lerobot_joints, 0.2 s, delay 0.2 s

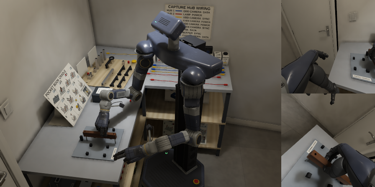R joints 36 21 -48 104 30 -81 -25, 477 -109 96, 7 -4 -100, 72 70 2, 15, tips 15 31 124, 23 62 125, 6 61 125, -10 43 56, -22 42 51. L joints 52 17 -36 105 56 -74 -9, 502 175 172, 15 -58 -80, -95 15 -28, 96, tips 15 12 123, 23 -106 124, 6 -106 125, -10 -40 66, -21 -39 60. Torso joints 613. Base. Camera 925 1011 1260, -44 -67 -60, -82 57 -5
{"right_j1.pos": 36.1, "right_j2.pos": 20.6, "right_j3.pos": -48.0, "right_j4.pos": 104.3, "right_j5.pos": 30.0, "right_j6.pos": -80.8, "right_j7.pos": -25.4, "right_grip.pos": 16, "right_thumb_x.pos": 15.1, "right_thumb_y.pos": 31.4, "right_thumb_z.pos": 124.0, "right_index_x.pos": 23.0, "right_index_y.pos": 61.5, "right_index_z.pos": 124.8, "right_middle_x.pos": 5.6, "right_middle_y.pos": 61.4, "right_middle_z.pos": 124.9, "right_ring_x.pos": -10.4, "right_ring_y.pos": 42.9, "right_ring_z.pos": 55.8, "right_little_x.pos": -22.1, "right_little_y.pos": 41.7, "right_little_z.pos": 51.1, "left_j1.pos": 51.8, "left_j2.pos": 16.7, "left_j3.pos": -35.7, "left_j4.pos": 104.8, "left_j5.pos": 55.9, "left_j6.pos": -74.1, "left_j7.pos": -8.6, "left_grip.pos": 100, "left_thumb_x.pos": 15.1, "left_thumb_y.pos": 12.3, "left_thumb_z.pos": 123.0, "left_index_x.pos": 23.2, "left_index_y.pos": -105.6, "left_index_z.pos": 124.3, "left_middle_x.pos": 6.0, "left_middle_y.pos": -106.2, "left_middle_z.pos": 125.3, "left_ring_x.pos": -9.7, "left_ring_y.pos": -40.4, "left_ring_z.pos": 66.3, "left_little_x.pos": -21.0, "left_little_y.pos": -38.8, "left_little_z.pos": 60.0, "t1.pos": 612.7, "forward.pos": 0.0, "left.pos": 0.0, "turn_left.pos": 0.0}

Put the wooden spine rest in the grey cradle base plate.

{"right_j1.pos": 36.2, "right_j2.pos": 20.2, "right_j3.pos": -48.5, "right_j4.pos": 104.6, "right_j5.pos": 29.2, "right_j6.pos": -80.5, "right_j7.pos": -26.5, "right_grip.pos": 1, "right_thumb_x.pos": 15.9, "right_thumb_y.pos": 47.3, "right_thumb_z.pos": 119.1, "right_index_x.pos": 22.7, "right_index_y.pos": 54.2, "right_index_z.pos": 123.1, "right_middle_x.pos": 5.9, "right_middle_y.pos": 53.4, "right_middle_z.pos": 121.2, "right_ring_x.pos": -10.2, "right_ring_y.pos": 42.7, "right_ring_z.pos": 55.8, "right_little_x.pos": -21.5, "right_little_y.pos": 41.3, "right_little_z.pos": 51.2, "left_j1.pos": 51.8, "left_j2.pos": 16.7, "left_j3.pos": -35.7, "left_j4.pos": 104.8, "left_j5.pos": 55.9, "left_j6.pos": -74.1, "left_j7.pos": -8.6, "left_grip.pos": 100, "left_thumb_x.pos": 15.0, "left_thumb_y.pos": 12.0, "left_thumb_z.pos": 123.1, "left_index_x.pos": 22.6, "left_index_y.pos": -105.7, "left_index_z.pos": 124.2, "left_middle_x.pos": 5.5, "left_middle_y.pos": -106.2, "left_middle_z.pos": 125.3, "left_ring_x.pos": -9.8, "left_ring_y.pos": -40.6, "left_ring_z.pos": 66.2, "left_little_x.pos": -21.4, "left_little_y.pos": -39.0, "left_little_z.pos": 60.6, "t1.pos": 612.7, "forward.pos": 0.1, "left.pos": 0.0, "turn_left.pos": 0.0}
